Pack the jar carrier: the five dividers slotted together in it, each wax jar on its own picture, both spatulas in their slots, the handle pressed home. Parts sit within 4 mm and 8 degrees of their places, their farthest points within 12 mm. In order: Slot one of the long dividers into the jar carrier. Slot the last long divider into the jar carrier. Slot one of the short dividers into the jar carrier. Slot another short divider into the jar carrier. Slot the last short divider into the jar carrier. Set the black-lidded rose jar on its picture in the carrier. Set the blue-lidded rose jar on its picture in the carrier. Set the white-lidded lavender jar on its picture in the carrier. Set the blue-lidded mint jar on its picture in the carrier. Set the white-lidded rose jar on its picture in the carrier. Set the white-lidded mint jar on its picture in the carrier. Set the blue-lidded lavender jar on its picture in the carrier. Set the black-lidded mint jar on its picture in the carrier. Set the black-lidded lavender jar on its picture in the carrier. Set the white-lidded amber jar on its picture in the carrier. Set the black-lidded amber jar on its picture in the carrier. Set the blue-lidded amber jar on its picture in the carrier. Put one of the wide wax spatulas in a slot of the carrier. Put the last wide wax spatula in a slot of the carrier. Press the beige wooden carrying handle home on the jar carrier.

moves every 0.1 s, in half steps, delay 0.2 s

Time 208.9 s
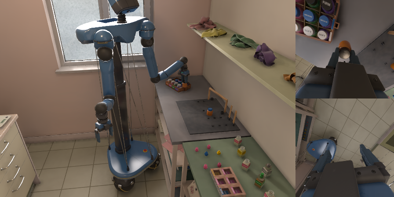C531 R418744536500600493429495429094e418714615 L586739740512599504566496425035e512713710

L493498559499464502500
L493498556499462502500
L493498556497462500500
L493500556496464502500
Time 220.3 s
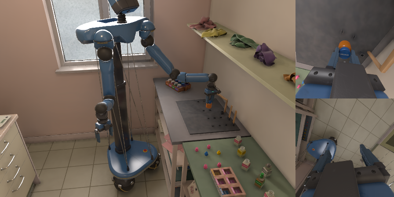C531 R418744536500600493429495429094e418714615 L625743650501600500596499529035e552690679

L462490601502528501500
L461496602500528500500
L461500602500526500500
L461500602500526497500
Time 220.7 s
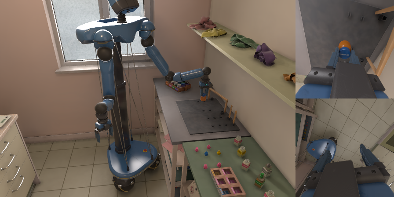C531 R418744537500600493429495429094e418714615 L617739671501600500600499509035e543699690

L462500601501528493500
L462500601502526491500
L464500602504526493500
L464500602505526494500
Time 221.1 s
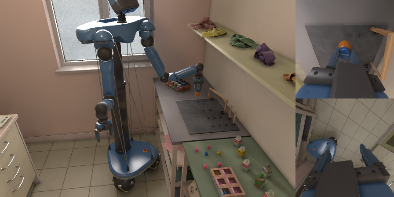C531 R418744536500600493429495429094e418714615 L609739693505600499599495489035e532706699

L463500599505526497500
L463500599507526498500
L462500601507526498500
L462498601506526499500
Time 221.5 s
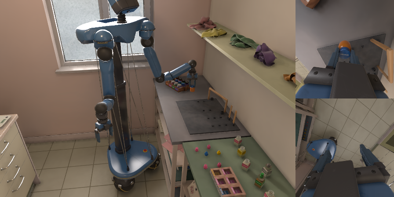C531 R418744536500600493429495429094e418714615 L600739716509600500595492469035e522710706

L461498602507526501500
L461500602507526501500
L462500601506526502500
L462498601505526504500
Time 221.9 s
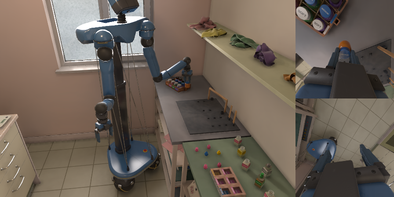C531 R418744537500600493429495429094e418714615 L592739738510599503586493450035e517711711

L462498601505526504500
L462500601505526507500
L462498601505526507500
L459498601502526507500
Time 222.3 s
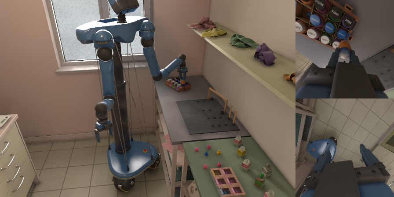C531 R418744536500600493429495429094e418714615 L583739760508600504575496434035e516711716

L459498601501526506500
L462500598498526506500
L464502589496522507500
L467504579494514508500
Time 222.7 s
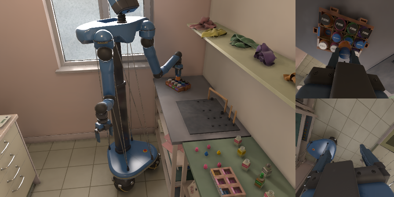C531 R418744536500600493429495429094e418714615 L574739782504600503560500420035e518708726

L474506564496508505500
L481508549
L489510530
L495510516
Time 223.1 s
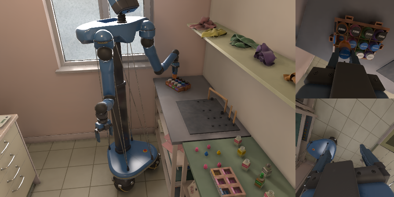C531 R418744537500600493429495429094e418714615 L568741798501600499552499415035e521704737

hold
L499500502
hold
hold
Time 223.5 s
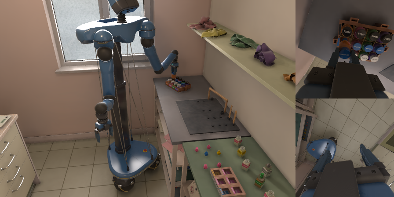C531 R418744536500600493429495429094e418714615 L567743802500600500552500415035e521703739

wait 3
L501512498500502500500
L501526498500502503500
L501530498
L500528500500500500500
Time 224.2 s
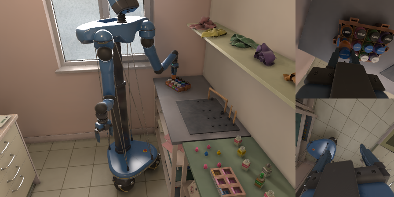C531 R418744537500600493429495429094e418714615 L567745801500600500551500414035e520703739

L500528500
L500526500
L500528500
L500532500
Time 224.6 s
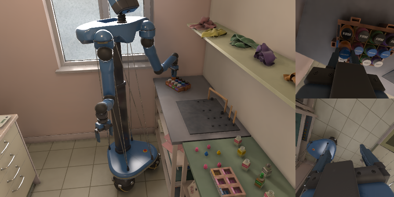C531 R418744537500600493429495429094e418714615 L567751801499600500551500414035e520703738

L498528499
L498522499
L500516500
L500510500500500500510
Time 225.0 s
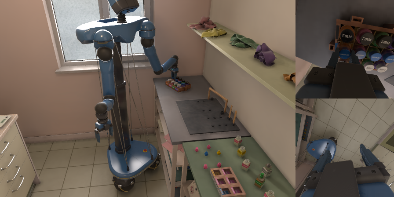C531 R418744537500600493429495429094e418714615 L567758801500600500551500414035e520704737

L500502500500500500507
hold
L500502500
hold
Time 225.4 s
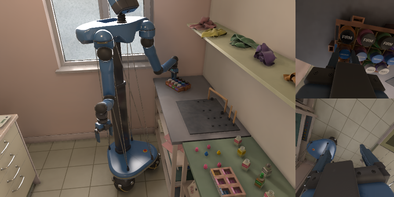C531 R418744536500600493429495429094e418714615 L567760801500600500551500414035e520704737

hold
hold
hold
L499484502
L500468500
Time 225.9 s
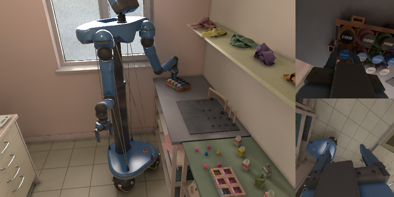C531 R418744537500600493429495429094e418714615 L567760801500600500551500414042e520704737

L508456491
L519448480501500498500
L536442462504500493500
L551438446505500491500
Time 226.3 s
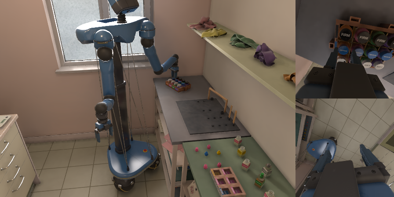C531 R418744537500600493429495429094e418714615 L568752800500600500551500414042e520704737

L561438438506500489500
L564440434507500488500
L564442434507500488500
L564442434504500488500
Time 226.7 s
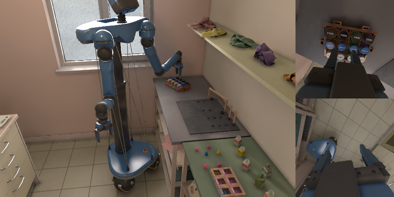C531 R418744536500600493429495429094e418714615 L580739788507600505551500414042e522705732

L562446437504500488500
L559450440506500489500
L550460448505500491500
L541474459502502494500
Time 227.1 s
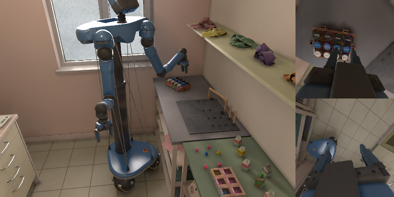C531 R418744537500600493429495429094e418714615 L593727774516598510552500414042e526705727

L527490473
L515500484
hold
hold
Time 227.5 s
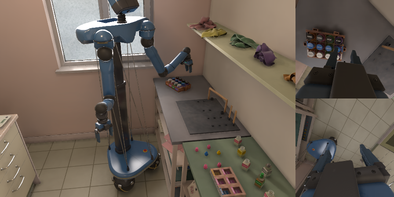C531 R418744536500600493429495429094e418714615 L601722766519597512551500414042e530705724

hold
L500500500
hold
B503497500
B509492500
